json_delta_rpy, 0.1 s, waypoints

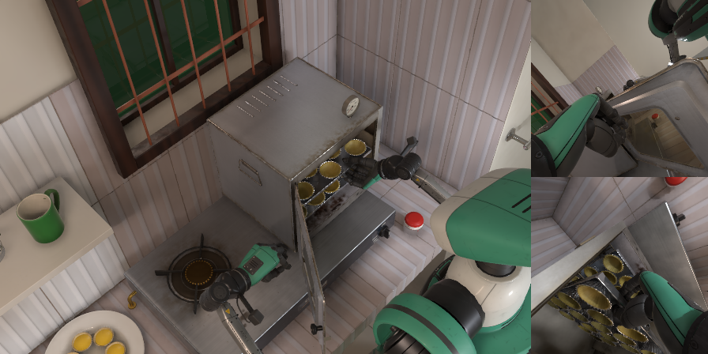R 572 -232 1097, 96 28 -1, 1 -7 -100, 0, tips 16 39 122, 20 54 124, 6 54 125, -13 52 121, -27 51 109. L 405 192 1198, 0 -60 -80, -2 80 -60, 0, tips 13 -36 120, 23 -49 125, 4 -50 125, -13 -51 121, -27 -53 110. Camera -191 694 2464, 50 -40 -76, -69 -72 -8

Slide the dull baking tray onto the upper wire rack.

{"right": {"position": {"x": 0.5, "y": 0.1, "z": -0.6}, "rotation": {"roll": 0.2, "pitch": -0.4, "yaw": 0.0}, "grip": 0.10, "thumb": {"thumb_x": -0.5, "thumb_y": -7.7, "thumb_z": -0.1}, "index": {"index_x": 0.3, "index_y": 6.9, "index_z": -0.6}, "middle": {"middle_x": 0.1, "middle_y": 9.0, "middle_z": -0.6}, "ring": {"ring_x": -0.1, "ring_y": 8.1, "ring_z": 0.0}, "little": {"little_x": 0.0, "little_y": 8.1, "little_z": 0.0}}, "left": {"position": {"x": -0.9, "y": 0.7, "z": -0.4}, "rotation": {"roll": 0.0, "pitch": -0.2, "yaw": 0.0}, "thumb": {"thumb_x": 4.9, "thumb_y": -29.3, "thumb_z": -13.6}, "index": {"index_x": -1.9, "index_y": 15.5, "index_z": -7.9}, "middle": {"middle_x": 1.0, "middle_y": 8.9, "middle_z": -4.5}, "ring": {"ring_x": 0.0, "ring_y": -0.1, "ring_z": 0.0}, "little": {"little_x": 0.0, "little_y": -0.9, "little_z": 0.0}}}
